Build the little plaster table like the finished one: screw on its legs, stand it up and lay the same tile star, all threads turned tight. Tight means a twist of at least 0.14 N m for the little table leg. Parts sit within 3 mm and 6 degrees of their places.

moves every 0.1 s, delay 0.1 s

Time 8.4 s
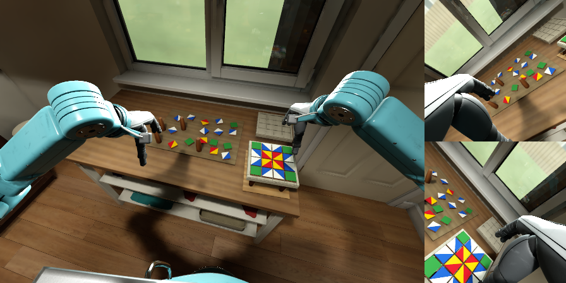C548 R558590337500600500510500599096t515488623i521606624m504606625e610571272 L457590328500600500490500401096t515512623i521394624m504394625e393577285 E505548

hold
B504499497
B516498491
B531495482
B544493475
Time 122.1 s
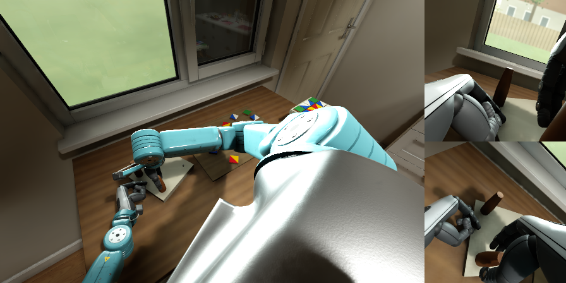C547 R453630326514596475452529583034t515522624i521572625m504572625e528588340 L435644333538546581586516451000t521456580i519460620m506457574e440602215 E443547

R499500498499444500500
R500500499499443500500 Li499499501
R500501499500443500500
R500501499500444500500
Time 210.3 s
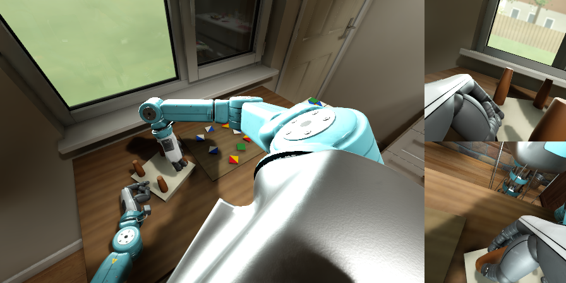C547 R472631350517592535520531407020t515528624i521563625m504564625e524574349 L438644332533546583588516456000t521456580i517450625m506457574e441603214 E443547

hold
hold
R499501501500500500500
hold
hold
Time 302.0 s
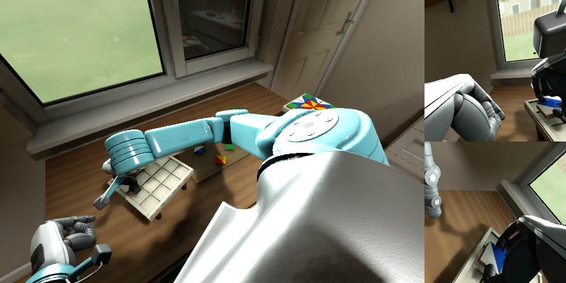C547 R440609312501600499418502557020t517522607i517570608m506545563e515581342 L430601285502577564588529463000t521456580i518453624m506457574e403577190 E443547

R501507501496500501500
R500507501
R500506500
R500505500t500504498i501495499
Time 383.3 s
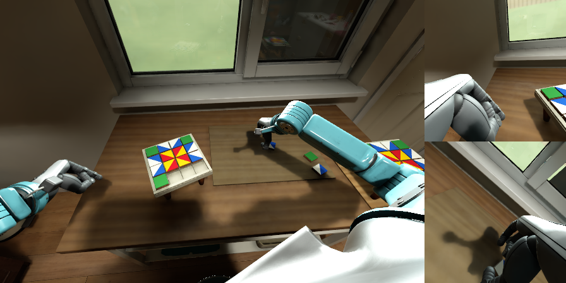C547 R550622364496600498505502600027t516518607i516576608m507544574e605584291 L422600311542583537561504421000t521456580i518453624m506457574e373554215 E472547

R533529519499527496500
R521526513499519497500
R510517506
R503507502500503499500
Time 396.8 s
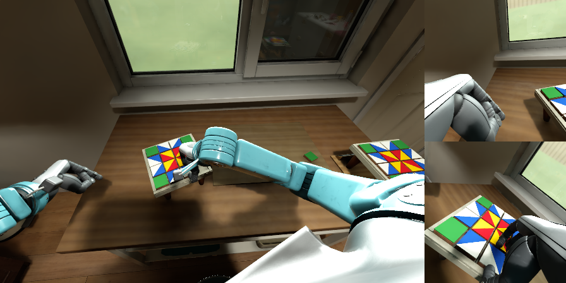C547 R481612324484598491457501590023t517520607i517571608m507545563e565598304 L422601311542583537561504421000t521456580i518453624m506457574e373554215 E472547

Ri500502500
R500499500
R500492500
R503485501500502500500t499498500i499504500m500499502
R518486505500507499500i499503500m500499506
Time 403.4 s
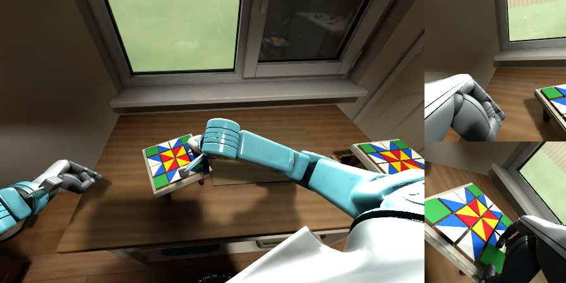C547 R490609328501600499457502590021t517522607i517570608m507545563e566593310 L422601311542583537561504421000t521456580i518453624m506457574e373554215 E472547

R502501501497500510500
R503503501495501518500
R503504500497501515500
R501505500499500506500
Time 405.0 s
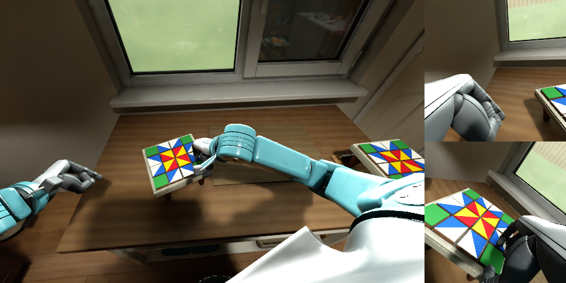C547 R491612328483598494457498590023t517520607i517573608m507543571e576595304 L422601311542583537561504421000t521456580i518453624m506457574e373554215 E472547

hold
R500492500
R501484501t499498499i499503500
R510478505t499496500i499504500
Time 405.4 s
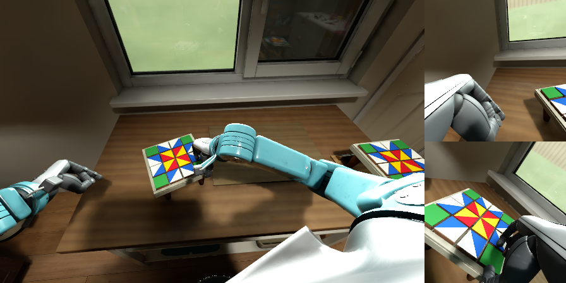C547 R491611328483598494457498590024t517520607i517573607m507544574e576595304 L422601311542583537561504421000t521456580i518453624m506457574e373554215 E472547

R522477511t499497500
R537481518
R546487522
R550490525e556467490
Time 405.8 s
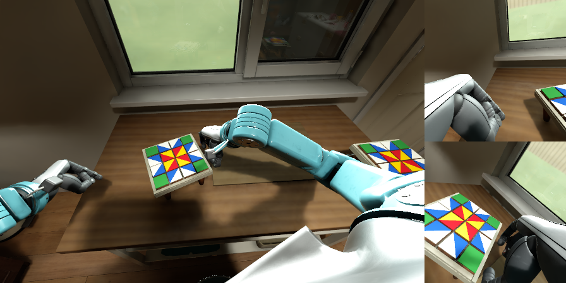C547 R499602332483598494457498590029t516517607i516577607m507544574e583590306 L422601311542583537561504421000t521456580i518453624m506457574e374554215 E472547

R550491525
R543492521
R534493516
R519496509
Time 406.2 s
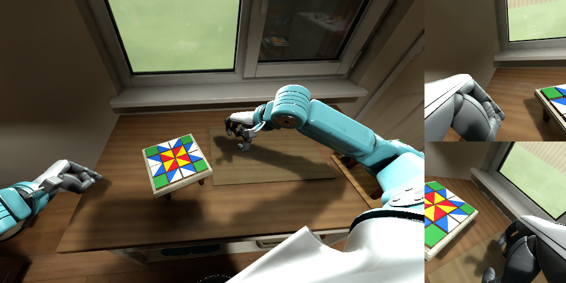C547 R519598342483598494457498590029t516517607i516577607m507544574e604576301 L422601311542583537561504421000t521456580i518453624m506457574e373554215 E472547

R507499504
hold
hold
hold
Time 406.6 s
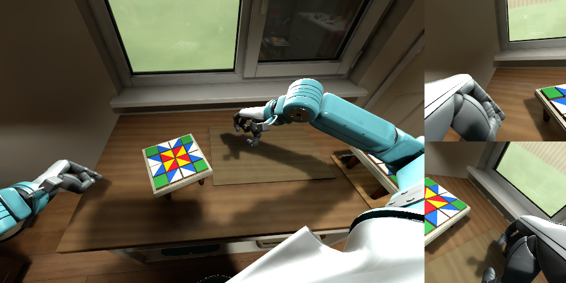C547 R524597344483598494457498590029t516517607i516577607m507544574e609571299 L422601311542583537561504421000t521456580i518453624m506457574e373554215 E472547

hold
hold
hold
hold
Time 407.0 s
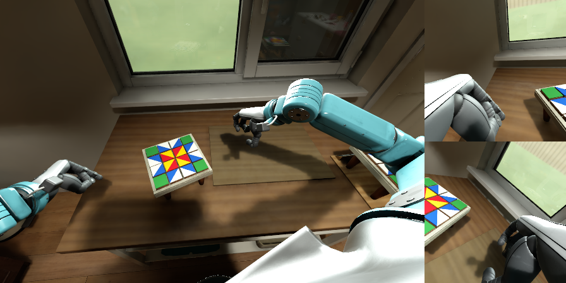C547 R524597344484598494457498590029t516517607i516577607m507544574e608571299 L422601311542583537561504421000t521456580i518453624m506457574e373554215 E472547

hold
hold
hold
hold
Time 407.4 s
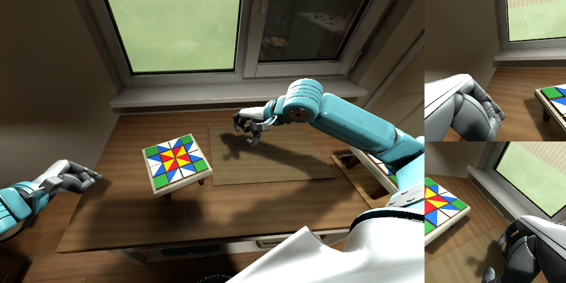C547 R524597344484598494457498590029t516517607i516577607m507544574e608571299 L422601311542583537561504421000t521456580i518453624m506457574e373554215 E472547

done
